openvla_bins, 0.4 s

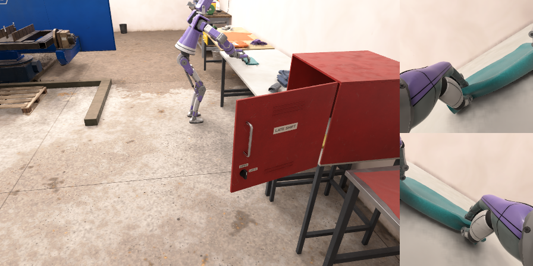R 543 -816 3285, 48 68 56, 86 -49 -14, 5, tips 16 42 121, 21 62 125, 4 62 124, -13 60 122. L 521 -917 3457, 50 75 43, -86 50 14, 5, tips 16 -39 122, 21 -59 125, 4 -60 124, -13 -57 122. Base. Camera 1742, 0 -87 -50

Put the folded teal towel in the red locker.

128 126 127 128 129 126 0 128 130 128 128 127 128 128 127 128 128 127 128 128 126 127 129 129 126 0 128 126 127 128 129 128 128 129 128 128 128 128 128 128 128
